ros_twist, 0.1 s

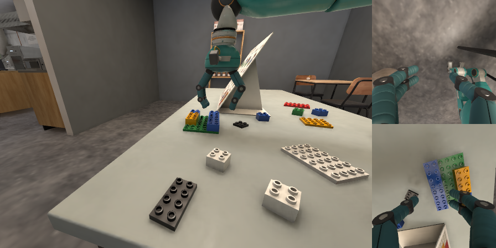R 498 -293 65, 1 -1 -100, 76 65 0, 60, tips 0 -39 146, 12 38 147, -12 38 146. L 330 391 195, 0 0 -100, 0 -100 0, 60, tips 0 39 145, 12 -38 147, -12 -38 147. Base. Camera 171 -39 151, 85 -39 -35, -42 -91 0

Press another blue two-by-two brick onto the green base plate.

right_twist: {linear: {x: -0.131, y: -0.225, z: -0.006}, angular: {x: -0.04, y: -0.03, z: -0.71}}
right_gripper: {position: 0.060}
right_thumb: {thumb_x: 0.000, thumb_y: 0.000, thumb_z: 0.000}
right_index: {index_x: 0.000, index_y: 0.000, index_z: 0.000}
right_middle: {middle_x: 0.000, middle_y: 0.000, middle_z: 0.000}
left_twist: {linear: {x: 0.000, y: 0.000, z: 0.000}, angular: {x: 0.00, y: 0.00, z: 0.00}}
left_gripper: {position: 0.060}
left_thumb: {thumb_x: 0.000, thumb_y: 0.000, thumb_z: 0.000}
left_index: {index_x: 0.000, index_y: 0.000, index_z: 0.000}
left_middle: {middle_x: 0.000, middle_y: 0.000, middle_z: 0.000}
cmd_vel: {linear: {x: 0.000, y: 0.000}, angular: {z: 0.00}}
